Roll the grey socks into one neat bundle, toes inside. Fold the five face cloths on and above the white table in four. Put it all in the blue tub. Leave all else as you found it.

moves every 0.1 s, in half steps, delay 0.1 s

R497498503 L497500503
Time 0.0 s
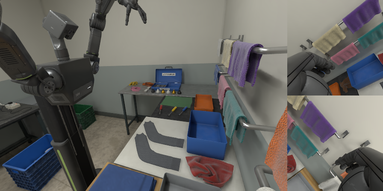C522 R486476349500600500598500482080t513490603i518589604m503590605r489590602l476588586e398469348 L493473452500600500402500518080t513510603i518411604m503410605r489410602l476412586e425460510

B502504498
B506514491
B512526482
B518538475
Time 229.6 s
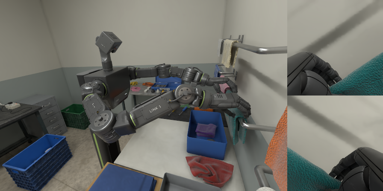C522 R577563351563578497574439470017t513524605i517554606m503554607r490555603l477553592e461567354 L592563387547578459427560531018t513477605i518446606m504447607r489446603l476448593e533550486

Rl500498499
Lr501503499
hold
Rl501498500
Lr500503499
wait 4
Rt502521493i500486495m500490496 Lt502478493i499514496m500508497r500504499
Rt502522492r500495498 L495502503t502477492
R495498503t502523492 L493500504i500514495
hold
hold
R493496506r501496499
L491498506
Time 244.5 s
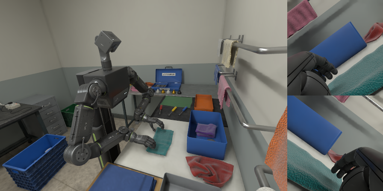C522 R499654417555583493577445468040t513515604i518568605m503567605r490568602l477570592e413612368 L515653456545583466423555532053t513490605i518424605m504425606r490424602l478426592e501614549

Rt499489500 Lt499521497
R499502502t499489500 L497508503t499522497
R497500503t499488500e489504507 L497506503t499522496e486506504
R497498503e488504508 L497506503t499523496e481508507
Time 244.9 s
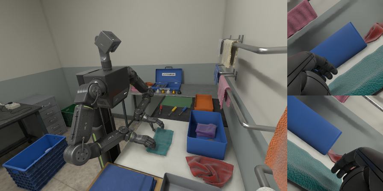C522 R499654417555583493577445468041t513513604i518568605m503567605r490568602l477570592e413612368 L515653456545583466422555532056t513493605i518424605m504425606r490424602l478425592e501614549

R495498503t499488500 L495506503502500499500t499522495e477510508
R495496503501500502500 L493504504502500501500e479508508
R493496504502500506500t499490500 L491504505503500505500t499519495e479508508
R491496505502500508500 L489502505504500507500t500515496e480506510
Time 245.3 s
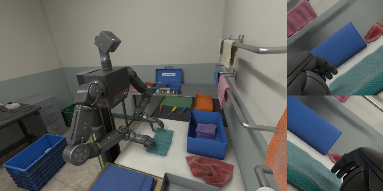C522 R498653418555583493578446468046t512509604i518568605m503567605r490568602l477570592e411612369 L514652456544584467422554532061t513498604i518424605m504425606r490424602l478425592e498615550

R487494506503500510500 L487500506505500509500t500511497e480506510
R489492505505500511500t500495500 L487496506505500511500t500507498e482504509
R490488503506500513500t500498500 L491492505503500512500t500505498e484502509
R496480499506500515500t500504500 L495482505504500514500e489500507
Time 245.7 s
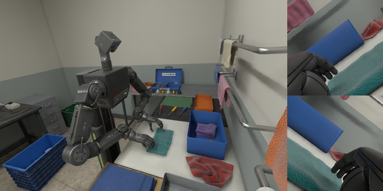C522 R496652418550586495581451467052t512503604i518568605m503567605r490568602l477570592e411612369 L512652457539587470419548534069t513506602i518424605m504425606r490424602l478425592e495616551

R497474497507500517500t501507500e500492492 L499474504506500515500t500494502e494498508
R497468497507500517500t501507500e497494495 L503468505507500517500t500491503e497498505
R497466497506500515500t500505500e495496495 L502466506506500515500t500491503e497498505
R497468497506500513500t500503500e495496497 L502468506506500513500e495500503
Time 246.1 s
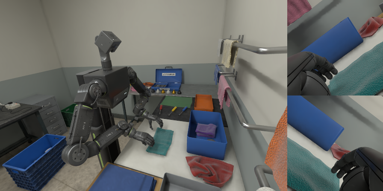C522 R496648418542591498585460465046t513509604i518568605m503567605r490568602l477570592e411610367 L512648457531591472415540535064t513501604i518424605m504425606r490424602l477424591e494616553

R497474497503500510500e496498499 L499472504505500509500e494502502
R498482499502500506500e496500501 Le494502502
hold
hold
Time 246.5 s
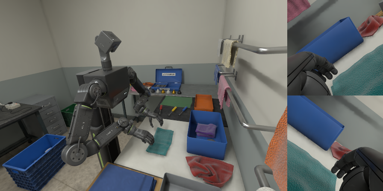C522 R496645417537593500587465464044t513511604i518568605m503567605r490568602l477570592e410610367 L512645458527593474413535536060t513497604i518424605m504425606r490424602l477424591e493616553

R498498501
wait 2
R500498494 L500496500502506501500
R502496485499500498500 L501492498502512501500e502496508
R507492473 L505488495506520500500e503492512
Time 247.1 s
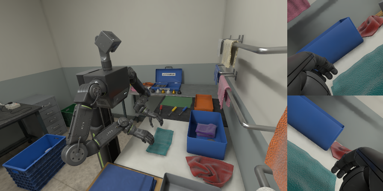C522 R496644417537593500587466464044t513511604i518568605m503567605r490568602l477570592e410610367 L512644458526593475413534536060t513497604i518424605m504425606r490424602l477424591e493616553

R512488466499500496500 L506486492508526500500e511486511
R516480458498500494500 L508484490510534499500
R519474454497500495500 L507482488511538501500
R520468451496500493500 L508482485511540501500
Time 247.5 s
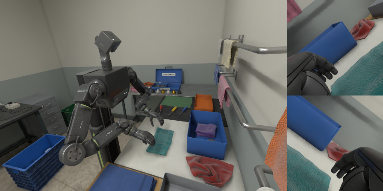C522 R497643412538592499586464464044t513511604i518568605m503567605r490568602l477570592e410606364 L513642457522594475419532549060t513497604i518424605m504425606r490424602l477424591e495614555

R522462451 L508484483511542501500
R524456452498500492500 L507486481513542501500
R527452455498500492500 L507488481513542501500
R532448456498500492500 L507490481513542501500
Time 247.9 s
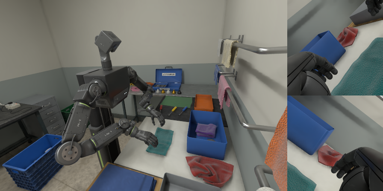C522 R501637404541591498585461465044t513511604i518568605m503567605r490568602l477570592e410600359 L514640454516596477432528568060t513497604i518424605m504425606r490424602l477424591e502608555

R534446458496500493500 L505492480511544501500
R537440459498500492500 L504494478511544501500
R539436460498500492500 L506496478511546501500
R543428461498500492500 L506498476511546501500
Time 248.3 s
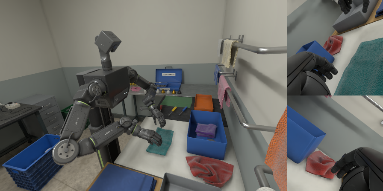C522 R507629397545589497583457466044t513511604i518568605m503567605r490568602l477570592e411595355 L515639451511598481451522584060t513497604i518424605m504425606r490424602l477424591e510603554

R547418460498500492500 L505500474511546503500
R549406460498498492500e531460475 L504500470511546503500
R552398461499498490500e533458477 L504502468511546503500e556458460
R552390463499498490500 L504502468511548501500e552458455
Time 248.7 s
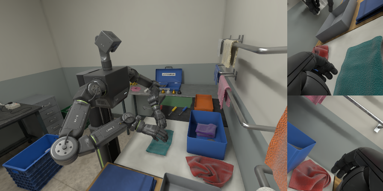C522 R515616390548587496582453466044t513511604i518568605m503567605r490568602l477570592e415590351 L516639447505599485474516595060t513497604i518424605m504425606r490424602l477424591e518597550

R551386466499498490500 L502502468509548502500
R548384471499500490500 L501504473509546502500
R541384476500500492500 L500504475509544502500
R538384486498500492500 L498506478509538502500
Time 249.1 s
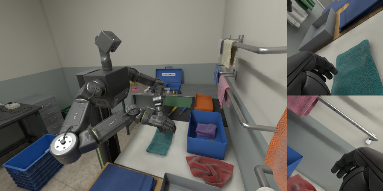C522 R523599384553585496580449467044t513511604i518568605m503567605r490568602l477570592e421584348 L517640441501599490500510600060t513497604i518424605m504425606r490424602l477424591e525591543

R535384493498500492500 L497508480506530500500
R534382503 L495512483504524501500
R534378512498500494500e576470498 L495516483504520499500
R534376518498500494500e583464502 L494520485504520499500
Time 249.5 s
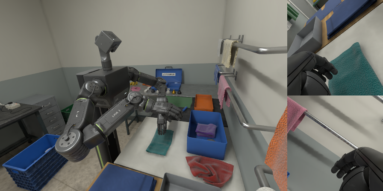C522 R530580382556583496578446467044t513511604i518568605m503567605r490568602l477570592e430580347 L517642438499600494518506598060t513497604i518424605m504425606r490424602l477424591e529588536

R533376524496498493500e581442501 L494522487504520499500
R532380527e572422499 L495522489504520499500
R532386527497500495500e559402497 L495522491504520499500
R529392523498500494500e551398503 L496520493502518499500
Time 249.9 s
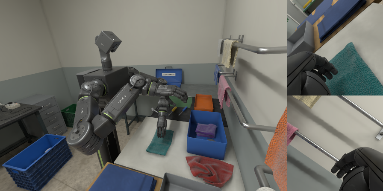C522 R536561385558581495576444469044t513511604i518568605m503567605r490568602l477570592e443572347 L516645435499600497529503596060t513497604i518424605m504425606r490424602l477424591e530588531

R527398522498500494500e540404504 L497520497502514499500
R524404520498500494500e534410510 L498518499
R524410520e528414511 L498518501
R524414518498500494500e520414513 L499516502
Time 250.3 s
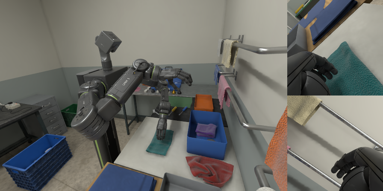C522 R541545388560580494575441469044t513511604i518568605m503567605r490568602l477570592e450556348 L516649434499600498537502593060t513497604i518424605m504425606r490424602l477424591e531589528

R524420518e517416516 L499518502
R519428518499500496500e513424517 L497516503
R517438516499500496500e511436518 L496514501
R512450515e509448516 L498510501
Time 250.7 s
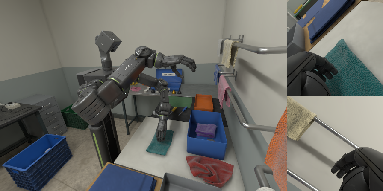C522 R545532391562579494574440470044t513511604i518568605m503567605r490568602l477570592e453542350 L516652434499600498538502593060t513497604i518424605m504425606r490424602l477424591e530590528

R509462510e506462513 L498508501
Re502476508
R501488504
hold
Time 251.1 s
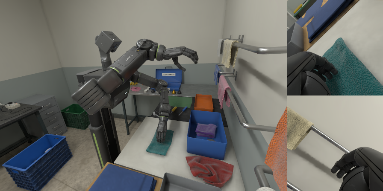C522 R547525393562578493573439470044t513511604i518568605m503567605r490568602l477570592e454535352 L515653434499600498538502593060t513497604i518424605m504425606r490424602l477424591e530591527

hold
hold
L501502502
L499504502
L499508502
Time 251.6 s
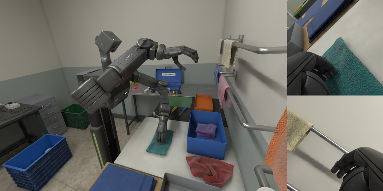C522 R547525393563578493573439470044t513511604i518568605m503567605r490568602l477570592e454535352 L516654434499600498538502593060t513497604i518424605m504425606r490424602l477424591e530591527

L498510501
L498510501
L498510501
hold
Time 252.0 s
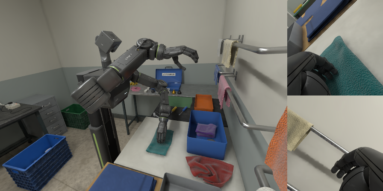C522 R547525393563578493573439470044t513511604i518568605m503567605r490568602l477570592e454535352 L516655434499600498538502593060t513498604i518425605m504425606r490424602l477424591e529592527

Lt500499500
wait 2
Lt500494500i500505500m500505500r500505500l499505500
hold
Lt500494500i500505500m500505500r500505500l500505500
